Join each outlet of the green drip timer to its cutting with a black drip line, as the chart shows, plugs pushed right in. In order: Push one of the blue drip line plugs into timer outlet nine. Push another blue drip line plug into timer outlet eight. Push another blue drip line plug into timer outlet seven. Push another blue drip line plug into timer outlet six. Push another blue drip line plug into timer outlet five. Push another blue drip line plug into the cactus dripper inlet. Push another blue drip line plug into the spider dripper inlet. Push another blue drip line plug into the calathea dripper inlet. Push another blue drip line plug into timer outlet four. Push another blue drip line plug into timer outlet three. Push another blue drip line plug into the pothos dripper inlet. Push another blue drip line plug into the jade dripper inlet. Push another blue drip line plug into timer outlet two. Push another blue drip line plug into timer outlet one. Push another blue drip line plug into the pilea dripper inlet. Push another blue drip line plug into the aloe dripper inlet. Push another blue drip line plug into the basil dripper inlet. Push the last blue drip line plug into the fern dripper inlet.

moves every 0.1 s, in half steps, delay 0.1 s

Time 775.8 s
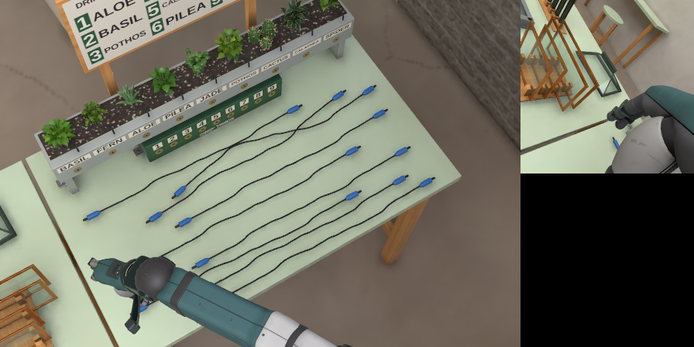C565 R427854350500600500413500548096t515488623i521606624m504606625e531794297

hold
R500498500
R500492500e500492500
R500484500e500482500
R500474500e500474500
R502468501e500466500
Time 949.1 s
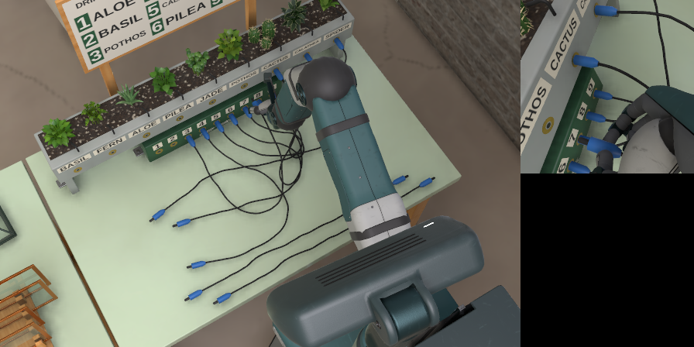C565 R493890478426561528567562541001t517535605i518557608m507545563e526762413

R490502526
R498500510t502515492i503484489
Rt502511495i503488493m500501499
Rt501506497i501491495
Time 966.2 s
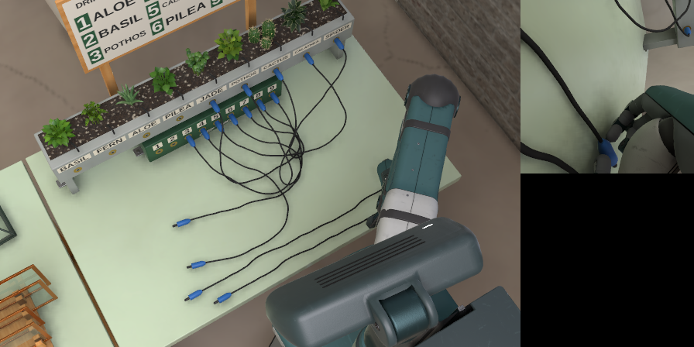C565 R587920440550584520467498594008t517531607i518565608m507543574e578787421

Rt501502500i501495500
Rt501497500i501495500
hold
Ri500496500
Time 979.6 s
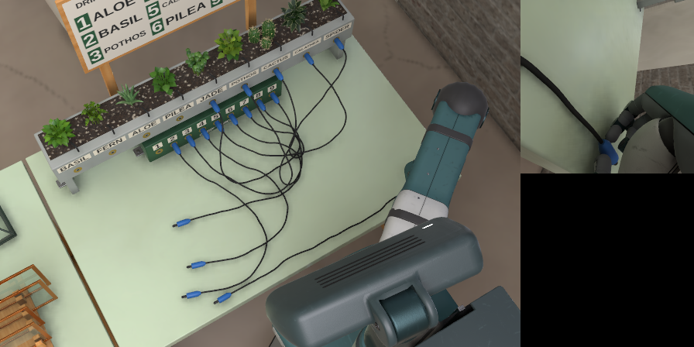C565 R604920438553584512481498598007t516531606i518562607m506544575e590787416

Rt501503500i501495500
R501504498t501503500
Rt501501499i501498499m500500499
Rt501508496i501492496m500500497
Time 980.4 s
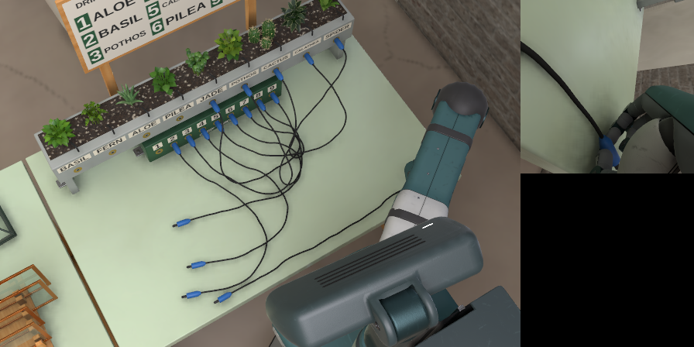C565 R604920438554584512481498598001t518535605i518559607m507544572e590787416

R491452500495494496500i504483490m500500497
R475420501490482493500t501512494i503487492m500500497
R457400502483472490500t500508496i502490494m500500497
R437396501476462484500t500507497i502491495m500500497
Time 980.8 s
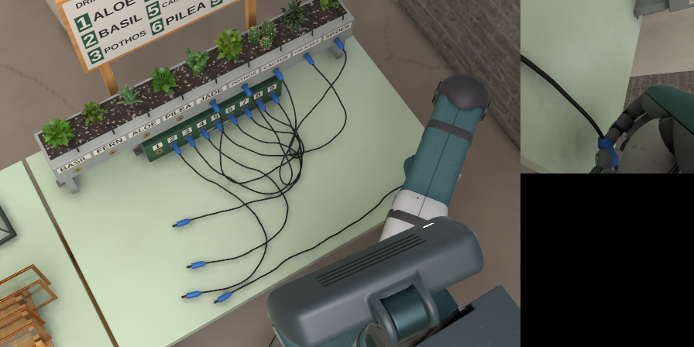C565 R601910438555583512475502597001t518535606i518558608m507544568e587776416

R421402503475452484500t500509496i502490494m500500497
R403420503475448484500t501511494i503488492m500500497
R388440503478444485500t501513493i503486491m500501498
R377458504483444485500t502514493i502485490m500501498
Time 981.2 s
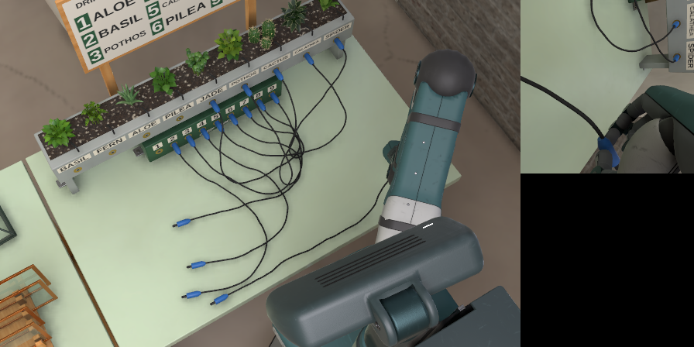C565 R586890439559579517447522582001t518535605i520558608m507544564e573752411

R372468504486444487500t502515493i499484489
R369478502488444488500t503515492
R366486503487446490500t503515492
R365492500489448490500
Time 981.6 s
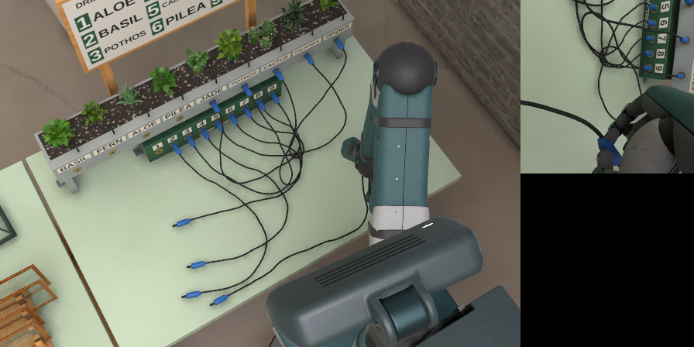C565 R561883440557575533423536552001t517536605i519558608m507545562e554743407

R364496498494450490500
R364500493495450491500
R366502490494454493500
R367506486494456493500
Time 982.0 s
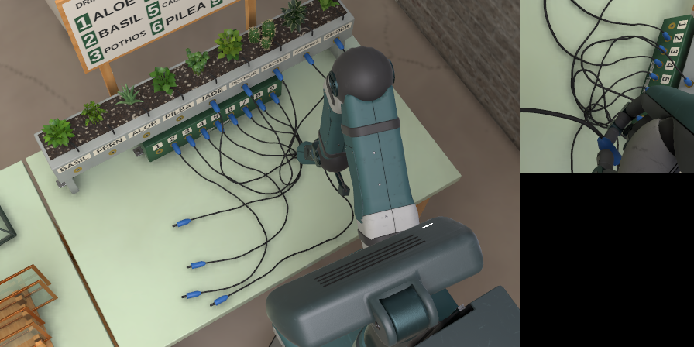C565 R534882441548573548413545519001t517536605i519558608m507545562e536741403

R371510483496458494500
R373514480498462495500
R372516475497464496500
R371518472499466497500
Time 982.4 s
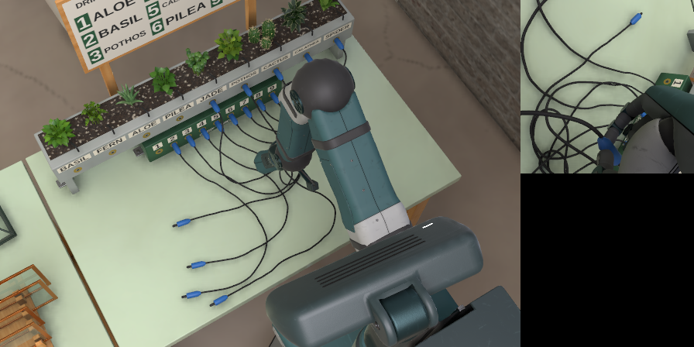C565 R505884439534573560414550488001t517536605i519558608m507545562e518744397

R372520471499466497500
R371524468499468497500
R371528468499470497500
R372532471501472498500
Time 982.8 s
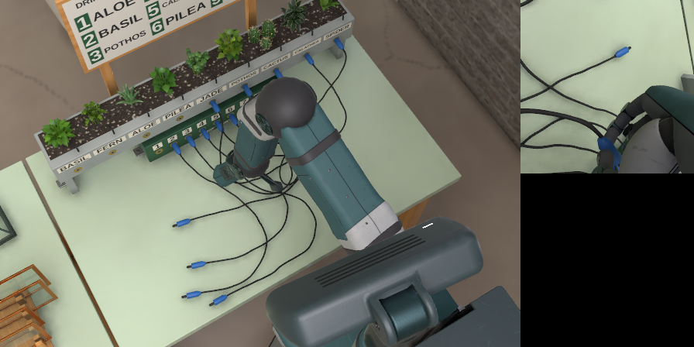C565 R482887435523572565420552471001t517536605i519558608m507545562e507748393

R374538476500476500500
R382552488500480500500
R392566504500484500500
R417580531500494500500t504514493i503483488
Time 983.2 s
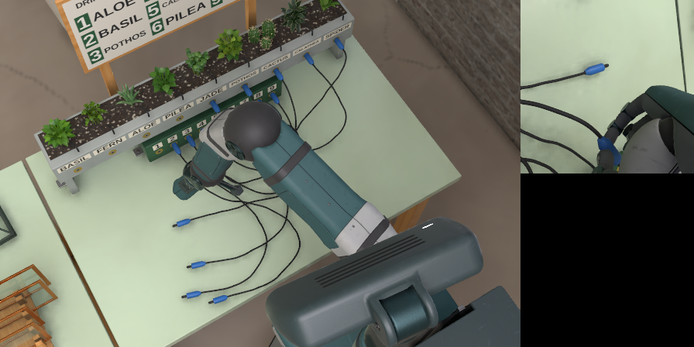C565 R456896431512572568427553457001t517536605i519558608m507545562e495760389

R439584555500502500500
R453560562
R460528556501504503500
R472506540501504503500
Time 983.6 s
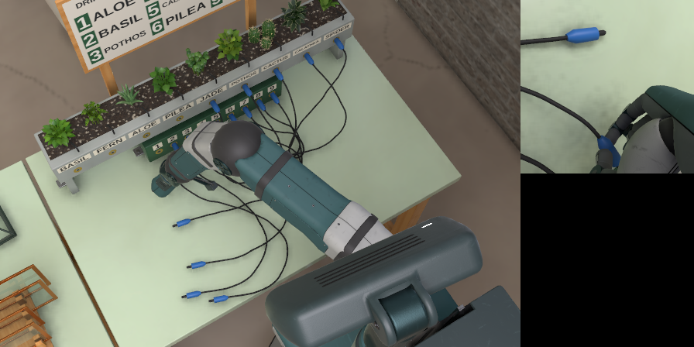C565 R441912443512572568428554456001t518535605i518558608m507545562e489783393

R486500524
Rt502513494i504485489
Rt501509497i503489492
Rt501504499i502492495m500500499
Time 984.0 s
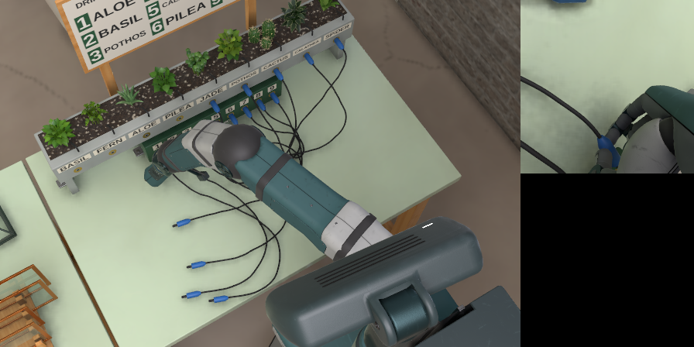C565 R438912448512572568427553457001t519535605i518558608m507545562e490785394

R500500500t500505499
Ri497492494
R501500503499504502500t501506498m500500501
R498500508497512505500
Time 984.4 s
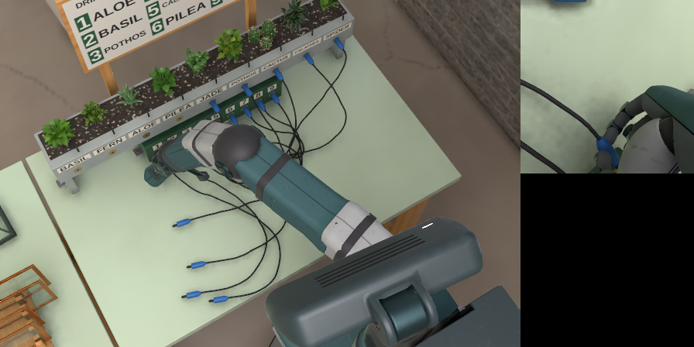C565 R438912448512572568427553457003t518534606i519557608m507545561e490785393

R495500511496520509500t501507497i501493495
R492500512497522512500
R495500511498518510500
R497500505497510505500
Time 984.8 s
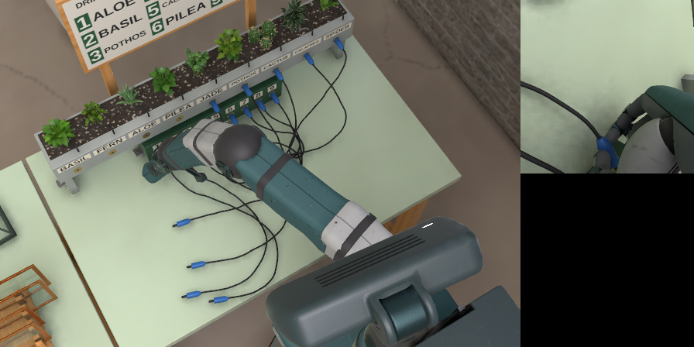C565 R437912450516575564418547466003t519534606i518558607m507545563e490787394

hold
R500498500
hold
hold
